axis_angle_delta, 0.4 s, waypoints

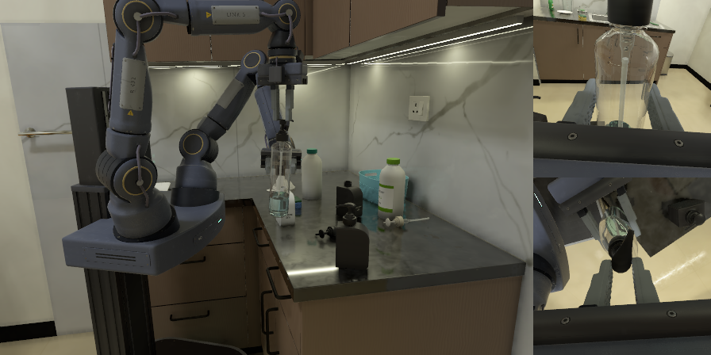R 405 -50 363, -2 1 -100, 98 -18 -2, 21. L 398 -50 231, 19 -98 -10, -98 -20 5, 51. Base. Camera 582 -911 411, -24 94 -22, 97 24 -3

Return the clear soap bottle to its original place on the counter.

right position: 0.0 0.0 0.0; rotation: -0.21 0.98 -0.06 0.1; gripper: 4.8
left position: 0.0 0.0 0.0; rotation: 0.83 -0.55 0.02 0.4; gripper: 4.5
base: 0.0 0.0 0.0
